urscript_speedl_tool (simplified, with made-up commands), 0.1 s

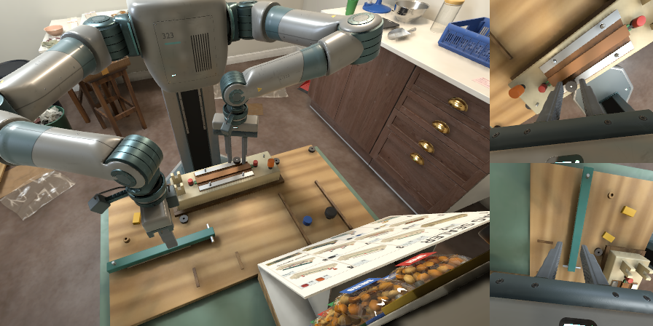R -182 557 279, 0 100 0, -36 0 93, 40. L -26 591 565, 0 100 0, -100 0 9, 35. Base. Camera 688, 0 73 68, 100 0 0

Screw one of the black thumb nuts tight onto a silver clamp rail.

right: speedl(in_tool([0.000, 0.000, 0.000, 0.00, 0.00, 0.00]), a=5)
right: rq_move(176)
left: speedl(in_tool([0.001, 0.009, -0.006, 0.00, -0.02, -2.07]), a=5)
left: rq_move(185)
set_base([0.000, 0.000, 0.00])
